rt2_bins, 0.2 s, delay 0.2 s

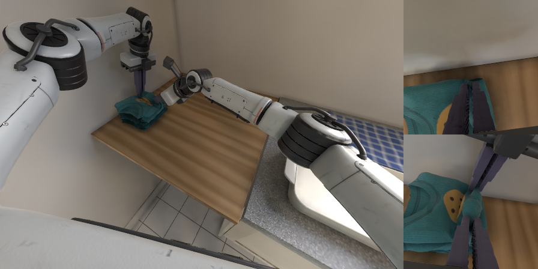R 593 298 74, 31 78 -55, 94 -35 4, 6. L 637 404 73, -3 31 -95, 95 -29 -13, 6. Base. Head 12 49. Camera 147 16 404, 65 13 -75, 20 -98 0

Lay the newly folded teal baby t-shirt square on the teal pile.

0 128 128 128 128 128 128 242 128 128 128 128 128 128 243 128 128 128 128 128
